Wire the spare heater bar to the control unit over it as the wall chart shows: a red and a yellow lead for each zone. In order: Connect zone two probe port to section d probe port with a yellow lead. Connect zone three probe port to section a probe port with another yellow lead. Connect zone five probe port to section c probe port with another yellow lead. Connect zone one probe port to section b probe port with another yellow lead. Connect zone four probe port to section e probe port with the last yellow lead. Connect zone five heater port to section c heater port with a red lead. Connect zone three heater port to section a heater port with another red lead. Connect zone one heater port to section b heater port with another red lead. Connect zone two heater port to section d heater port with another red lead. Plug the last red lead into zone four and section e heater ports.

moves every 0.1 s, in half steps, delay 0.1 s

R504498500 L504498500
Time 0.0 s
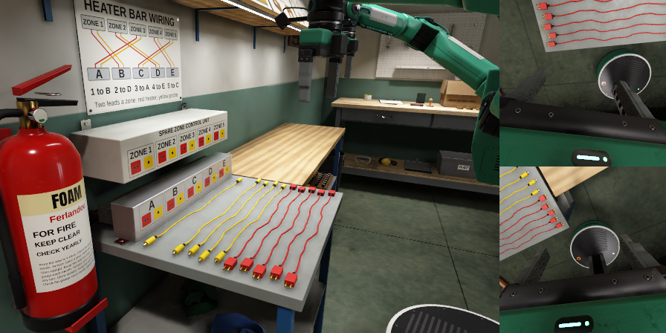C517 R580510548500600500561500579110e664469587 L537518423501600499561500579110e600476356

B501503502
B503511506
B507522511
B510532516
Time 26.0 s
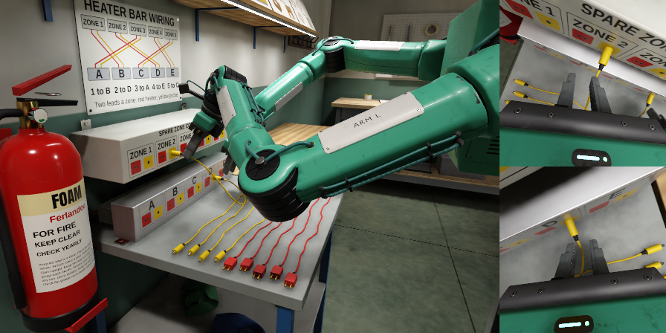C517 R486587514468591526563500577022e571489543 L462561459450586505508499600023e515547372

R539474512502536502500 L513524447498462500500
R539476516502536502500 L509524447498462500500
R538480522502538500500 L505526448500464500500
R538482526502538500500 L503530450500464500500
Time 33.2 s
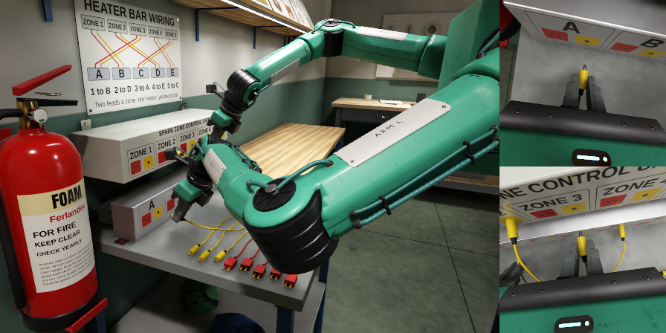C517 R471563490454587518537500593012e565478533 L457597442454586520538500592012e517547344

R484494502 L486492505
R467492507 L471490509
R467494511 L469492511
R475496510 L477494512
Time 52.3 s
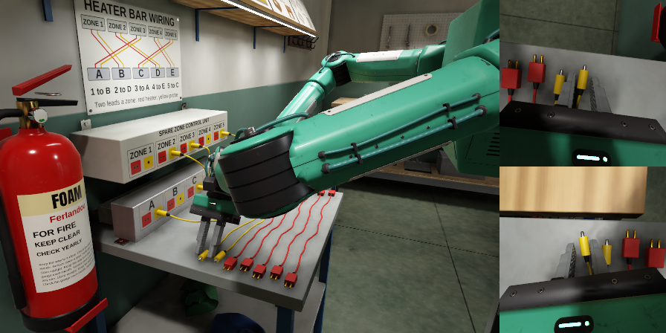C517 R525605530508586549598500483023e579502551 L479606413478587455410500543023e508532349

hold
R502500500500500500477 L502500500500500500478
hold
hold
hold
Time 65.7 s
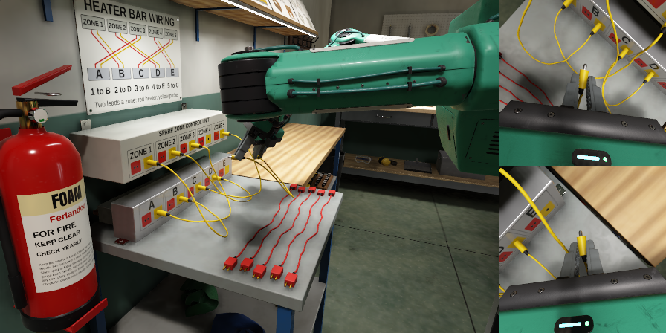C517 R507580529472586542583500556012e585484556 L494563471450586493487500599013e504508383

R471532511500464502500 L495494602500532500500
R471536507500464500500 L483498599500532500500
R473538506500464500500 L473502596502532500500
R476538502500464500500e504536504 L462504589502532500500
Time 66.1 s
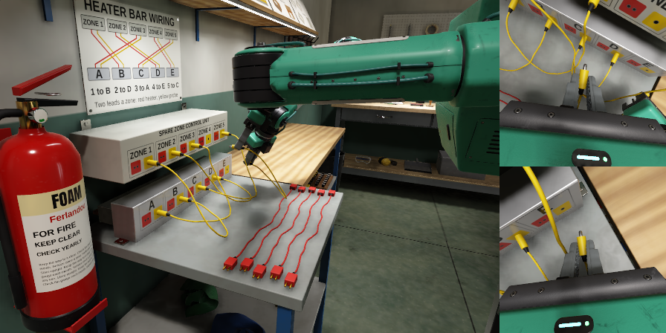C517 R499588533461587531562500578012e587491558 L492562497451587506515501599013e510506402

R480536502500466500500e509546509 L455506578502530502500e525506551
R484528502500470502500e507536507 L458504558502526502500e521500538
R488518499500476502500e500518500 L469500535502522500500
R494508495500486500500 L481500514502512500500
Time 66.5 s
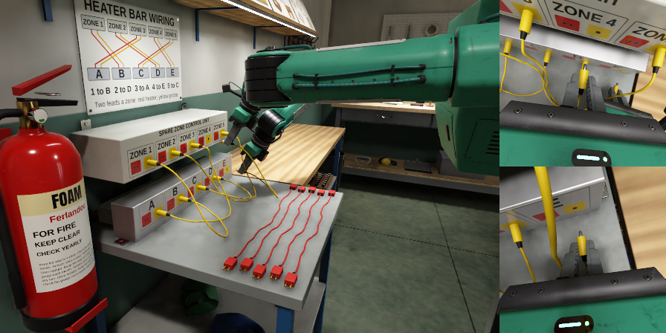C517 R494595534455586522543500590012e588497560 L484564512452587516533501594013e513506410

L492498499502504500500
hold
hold
hold
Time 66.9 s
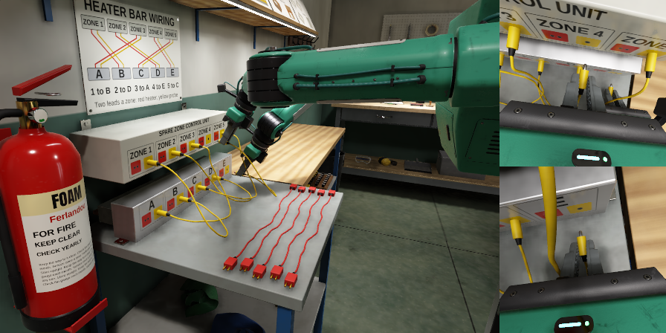C517 R493597533453586519537500593012e588498560 L481564515454586519539500592013e514507411

hold
L500500496
R500498496 L501498494
L501498494
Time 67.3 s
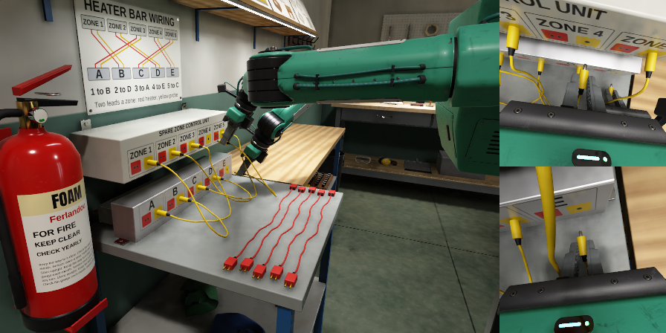C517 R493597533453586519538500593012e589498560 L481564515454586519539500592013e514507411

hold
hold
hold
R489492509 L486490503497500490500
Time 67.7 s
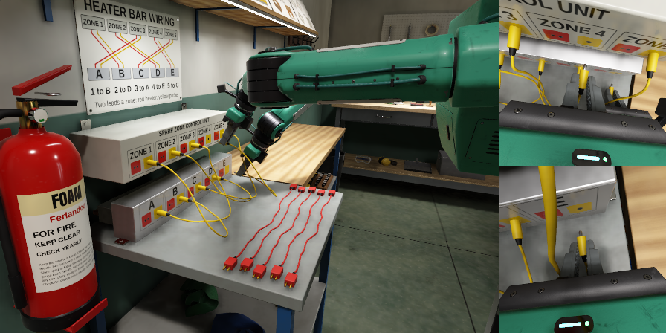C517 R493597533453586519538500593012e588498560 L481564514454586519539500592013e514507410

R478486518 L473486508494498481500
R474488516500498498500 L471488509495498486500
R477494510 L477494508
R481496506 L484496504
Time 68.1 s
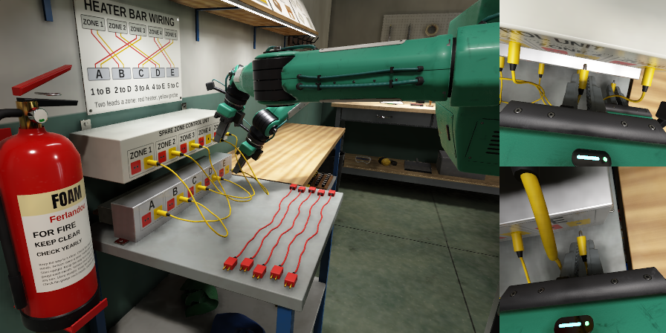C517 R488595537454587518537500593012e587497559 L476562516462591516538500593013e517506415

R486496503 L486496501
R486496503502500502500 L486496503
R481496506 L482496504502500502500
R475496508502500504500 L477496508502500504500
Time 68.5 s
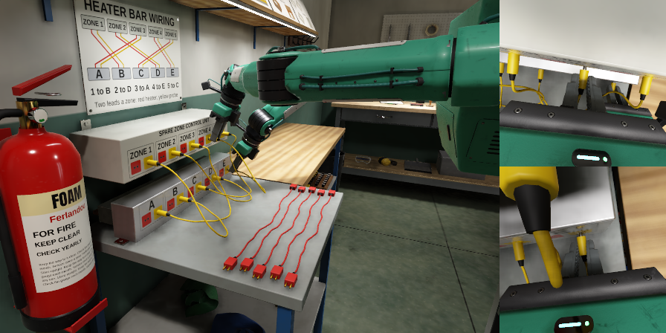C517 R486595538454587519537499593012e585498557 L473562518463592515538500593013e519506418

R471496511 L471496509503502506500
R473496512501500506500
L479496506
L479496506503500506500
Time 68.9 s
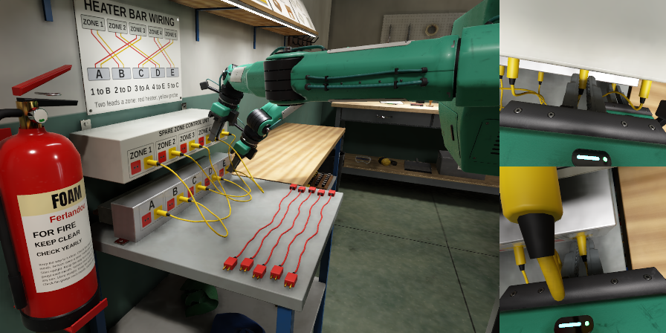C517 R484595538454587519537499593012e584499556 L472562518463592515538500592013e521507421

hold
R481496506
R488496503502500504500 L488496503504500504500
R496496500500500502500 L494496499
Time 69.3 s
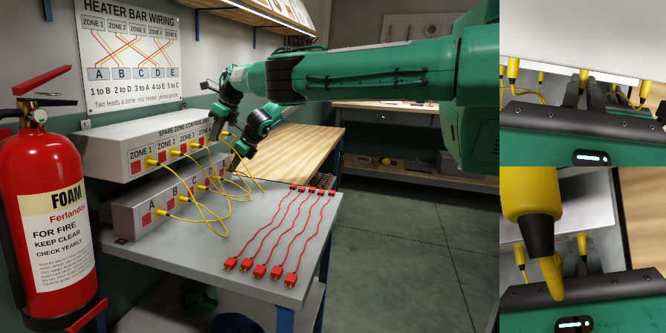C517 R484595538454587519537499593012e583499556 L472562518463592515538501593013e521507421

R502496498 L500496496504500502500
R506496497 L505496494
L505496494
hold
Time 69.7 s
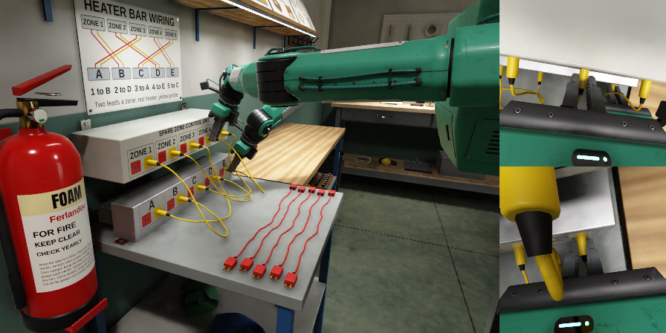C517 R484595538453587519537500593012e585498557 L472562518462591516538500593013e518507418

L505496494500500500500
hold
R504496496500500498511 L505496494498500500510
hold
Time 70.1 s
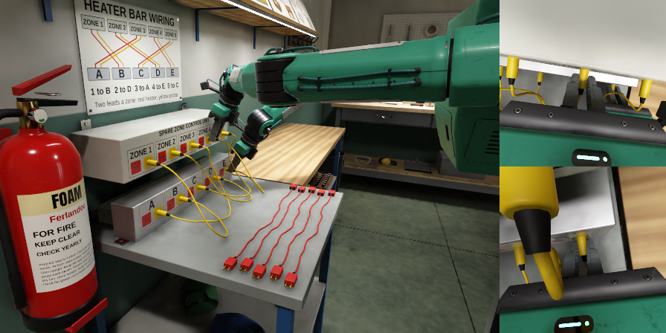C517 R484595538453586519537500593013e585498557 L472562518462591516538500592013e518507418

L504496496500500500500
hold
R500500498
hold
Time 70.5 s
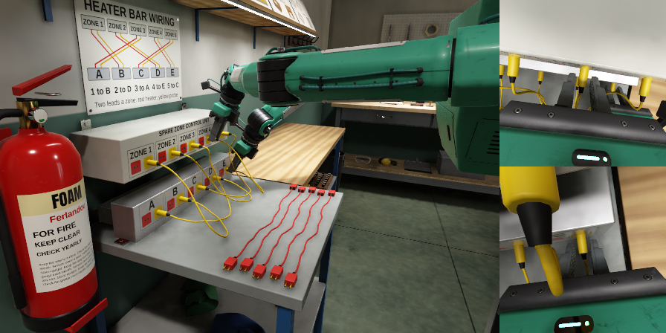C517 R485595538454587519537500593023e585498557 L472562518462591516538500592023e519507419

R502496498 L505498494
R511488493 L524492484e489494485
R523480488500504500500 L545488468500496500500e477490466
R536472485500516502500 L560488443500482500500e469492447
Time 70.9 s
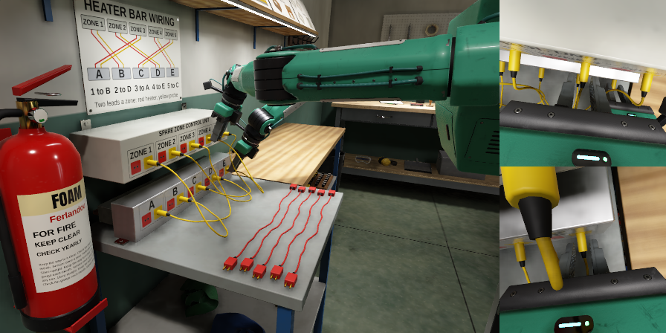C517 R486594538454587519537500593023e585498557 L475562516462591516538500593023e517506417

R543468486500530500500 L564492422500470500500
R547470486500536500500 L557496409500464502500
R546468484502538500500e500484500 L545498402500460502500
R550474485502538500500e494484495 L538504397500460500500
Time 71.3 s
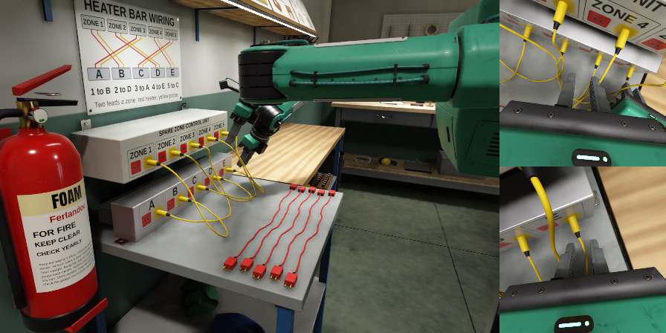C517 R496588535459586528557500582023e589494560 L488560499457590507516500599023e510504403

R550474483500538500500 L530508392500462502500
R552478483500536498500 L524514390500462502500
R552476485500536500500 L518512391498460502503
R554482483500538500500 L514516391498460500500e488516437
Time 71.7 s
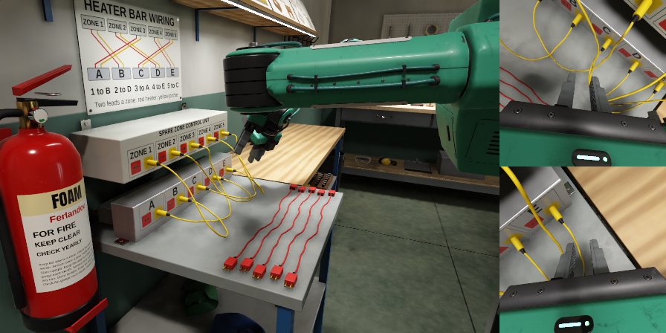C517 R506583532468586539578500563023e589491560 L494562476456590495488499599023e505506388

R556484483500538500503 L510518390498460502500e490516435
R556488481500536500500 L508522390498460502500e492520431
R556492481500536498500 L506526392498462502500e494508435
R556496481500538498500 L502528394498462502500e494492433
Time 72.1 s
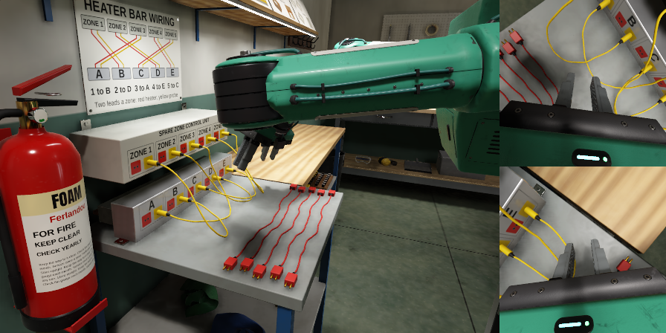C517 R519580528480586546592500539026e590490560 L496567453458589482459499591026e502510373

R556500481500538500500 L502530396498460502500e498500434
R558510481500536500500 L501534398498460500500e503516430
R556518483500536500500 L499540400498462500500e507524428
R550528485500536500500 L497546403498462502500
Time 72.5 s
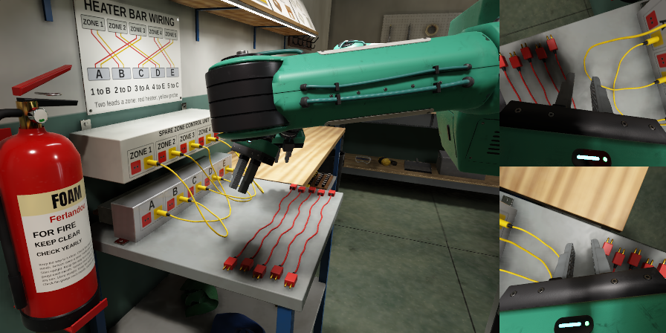C517 R531581525494587550599500511026e589492560 L495574430464588469434500575026e502511358

R541534486500536500500 L496552409498462502500
R531544491500538498500 L497562421498462502500
R523544494500538500500 L498568436498462502500
R514538495500536500500 L500560458498462502500e509530489
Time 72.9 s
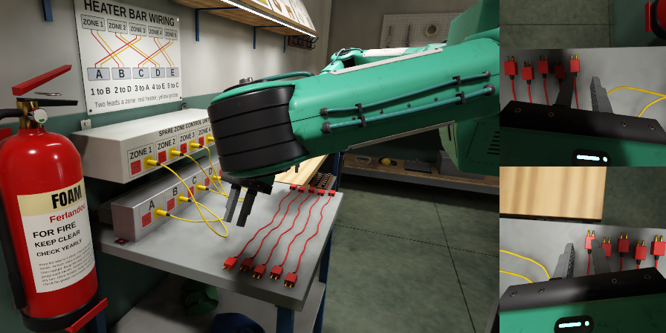C517 R539590522509586549598500482026e588499559 L494587412474587459415500553026e505518344

R510526497500534500500 L504546478498466502500
R506512499500520500500 L505524494498480500500
R502502500500506500500
hold
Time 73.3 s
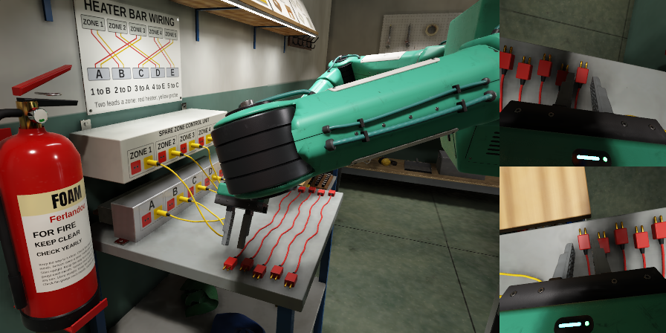C517 R540595522519586547593500464026e586504558 L495596408482587453406500535026e507524343

R502498498
hold
hold
R502500500
L502498502
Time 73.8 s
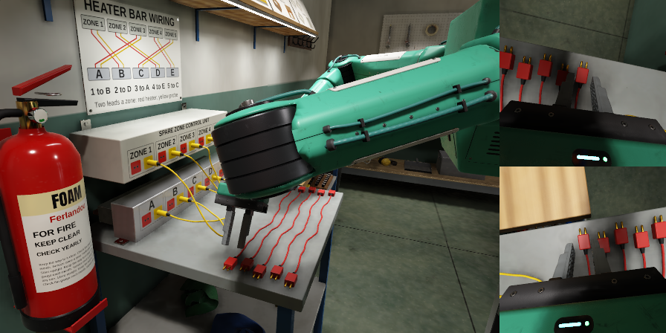C517 R540595522519586547593500464026e586504558 L495596407482587453406500535026e507524343

hold
R502498500
hold
hold
R504516502500502502500 L498514496
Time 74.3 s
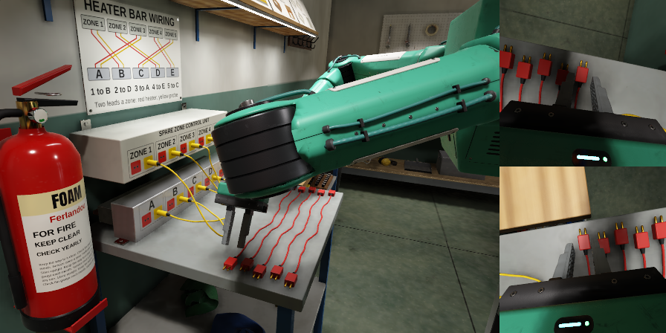C517 R540595522519586547593500464026e586505558 L495596408482587453406500535026e507524343

R503532506 L497532492
R503534506 L499536492500502500500
R504528504 L499530492
R502524504 L498522496
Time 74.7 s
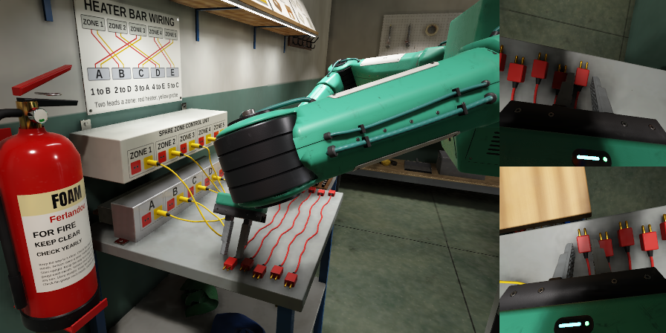C517 R541601523518587546593500463026e586508557 L494602406482587453407500536026e507526343

R500516504 L496514498
R500508504 L498508500
R502504502 L500504500
hold
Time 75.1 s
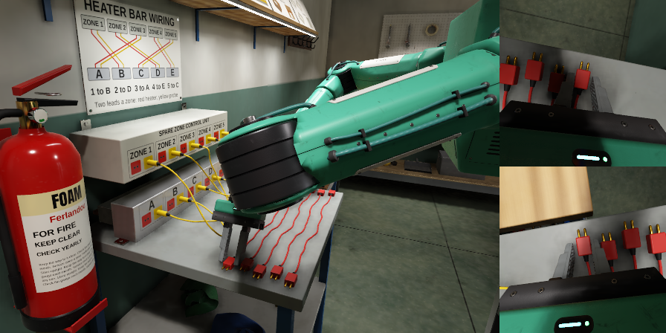C517 R541605524518587547593500463026e586510557 L493605406482587453407500536025e508528343

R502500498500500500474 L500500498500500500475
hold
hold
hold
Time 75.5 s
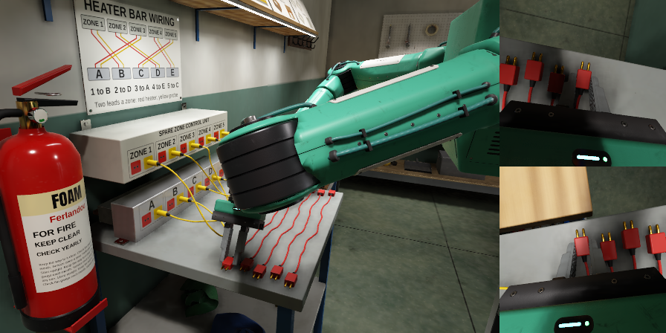C517 R541605524519587546593500463020e586510557 L493605406482587453407500536020e508528343

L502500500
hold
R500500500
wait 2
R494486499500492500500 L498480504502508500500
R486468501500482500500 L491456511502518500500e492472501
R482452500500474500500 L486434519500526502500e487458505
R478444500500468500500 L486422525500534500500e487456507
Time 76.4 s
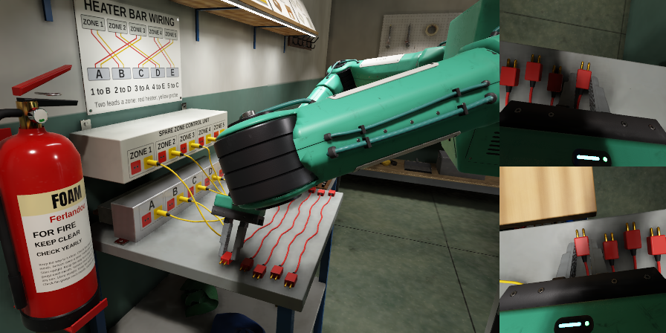C517 R539602524516587548595500469020e586508557 L492601407479587455409500542020e507525342

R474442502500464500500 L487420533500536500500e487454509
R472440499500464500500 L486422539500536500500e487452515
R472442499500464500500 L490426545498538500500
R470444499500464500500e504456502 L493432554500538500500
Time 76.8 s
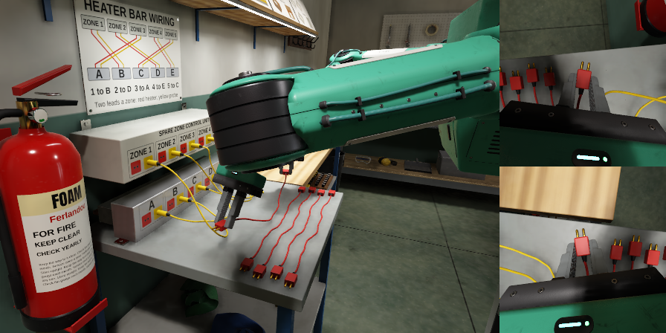C517 R533590524503587550600500495020e587499558 L488584414468587462424500565020e504515344

R468444499500464500500 L496440564500536502500
R466444497500464500500 L499448570500536502500
R466446499500464502500 L501464578500538500500
R462448498500462502500 L498482584500538500500e495486558
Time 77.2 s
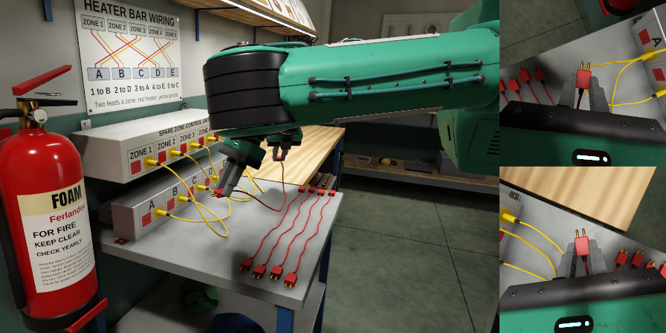C517 R526578524489587549597500522020e589489559 L487571428458586472445500584020e502508351

R458452498500464500500 L496500586500536500500e496492560
R454456498500464500500 L494514586502536500500e499500554
R448462497500464500500 L488526581502538500500
R444466499500464500500 L485534577502538500500
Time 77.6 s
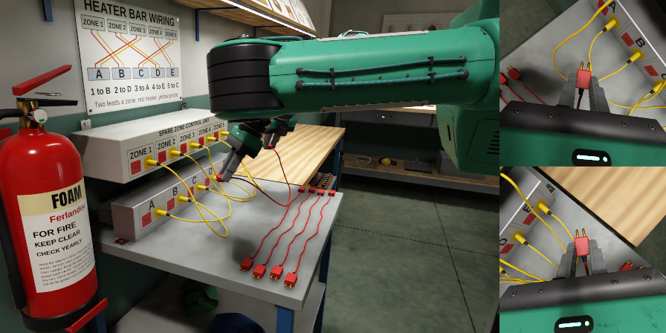C517 R515566524474587543585500552020e591482560 L485572449452587487474500597020e502506366

R442476499500464502500 L481544571502536500500
R440482500500462502500 L478550566502536502500
R439490504500462500500 L474554562502538502500e507522535
R439494506500464500500 L471556558500538500500
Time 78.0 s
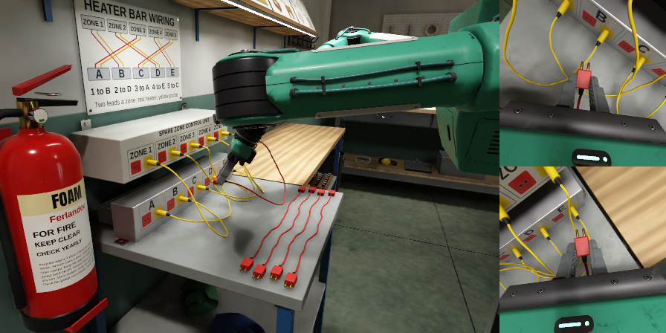C517 R501562524463587533567500574020e590481559 L481582465450586501502500600020e503511375

R441500507502464502500 L469554551500538500500
R443502505500464502500 L470554545502536500500
R455502504500468500500 L475544534502532500500
R472500503500476500500 L482530522502524500500
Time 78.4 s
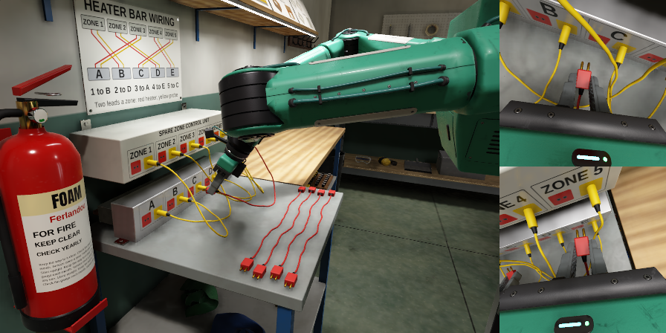C517 R488562526455587522545500589020e588483559 L474594477452587515530500595020e505517380

R488500501500486502500 L491514509502514500500
R498498498
hold
hold
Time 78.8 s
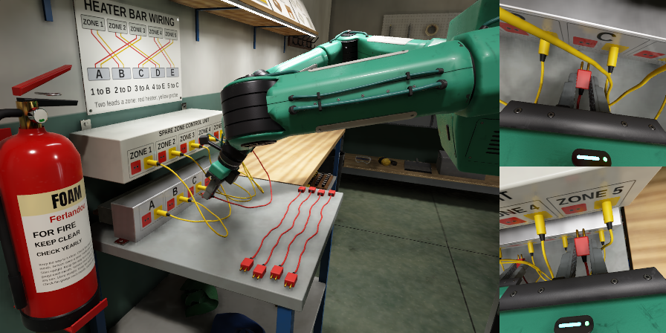C517 R485563526453586518537501593020e589484559 L472597480454586520538500592020e505518380

hold
hold
L502500496
R502496496
hold
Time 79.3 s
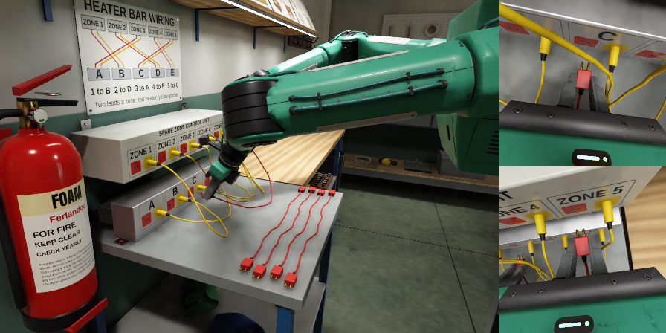C517 R485563526453586518537501593020e589484559 L472597479454586519538500592020e505518380

hold
hold
R488496503502500498500 L486494499e499492510
R475492506e476498482 L474490500498500500500e501492512
R471494507 L472490503e503498514
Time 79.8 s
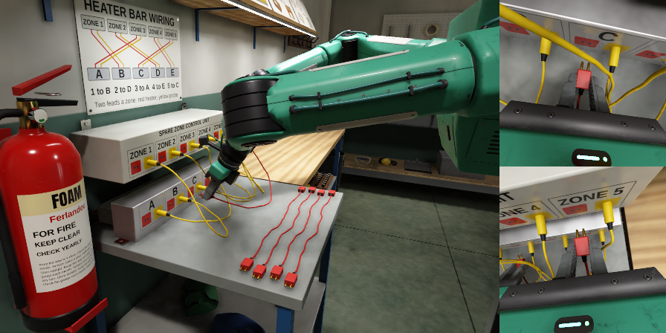C517 R484562526453587519537500593020e588484558 L471597479454586519538500592020e505517380

R475496508 L477496506e504504516
R483498506 L483496506e505506514
R487494507 L486496505e503500512
R483496506 L483496506502500502500
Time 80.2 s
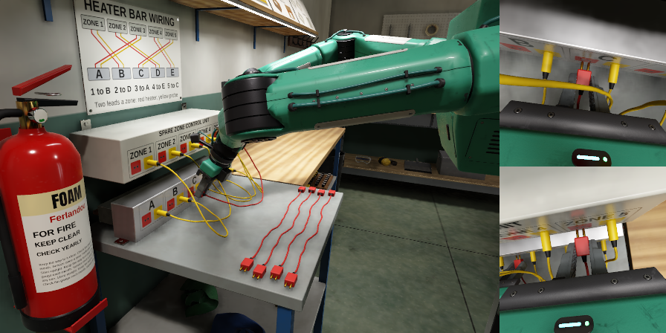C517 R478562529454587519537499593020e584484555 L465596481454587519538500592020e505517383

R477498508 L477496508
R471498511502500504500 L471496511502500504500
R469498511 L467496511503500506500
R471498511 L469496511
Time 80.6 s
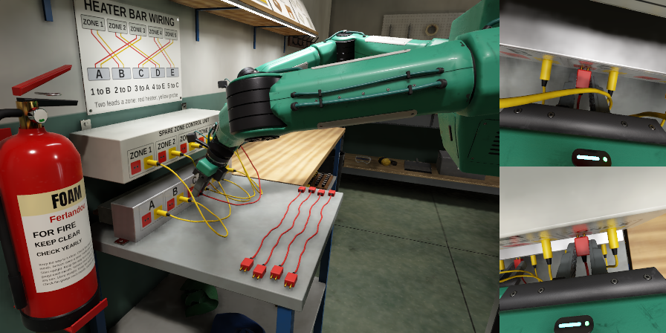C517 R475562530454587519537500593020e582486553 L463596482454587518538501592020e506518386

hold
hold
R485498507 L486496505502500504500
R496498502502500504500 L494496501
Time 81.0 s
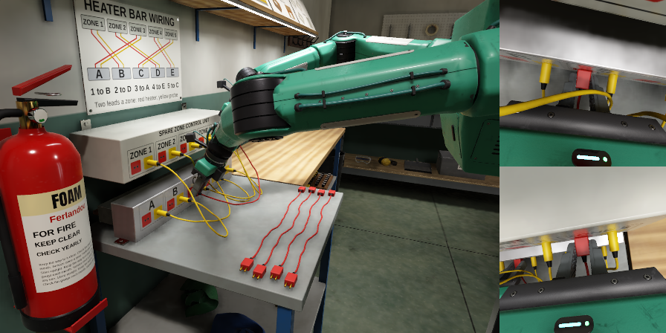C517 R475562530455587519537499593020e582486553 L462596482454587518538501592020e506518386

R502498500 L500496498502500502500
R506498497500500502500 L504496496
L504496496
hold
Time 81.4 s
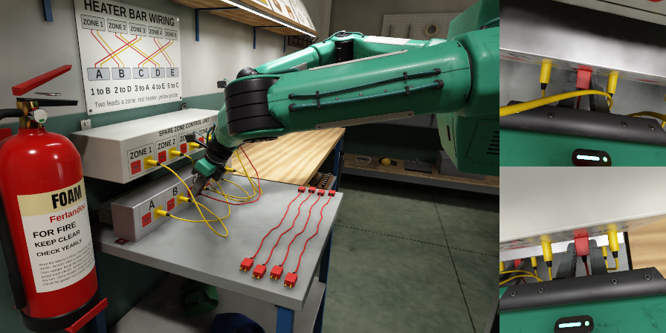C517 R475562530454587518537500593020e583485555 L462596482454587519538501592020e505517384

hold
R504498498502500500510 L502496496500500500510
hold
L502496498
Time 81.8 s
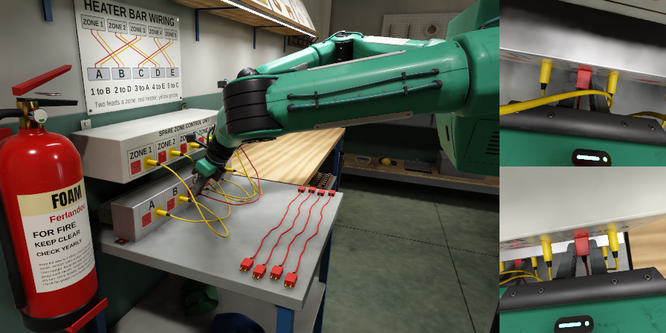C517 R475562530454587519537500593023e583485555 L462596482454587519538501592028e505517384

hold
R500498498
hold
R509496495 L509492495
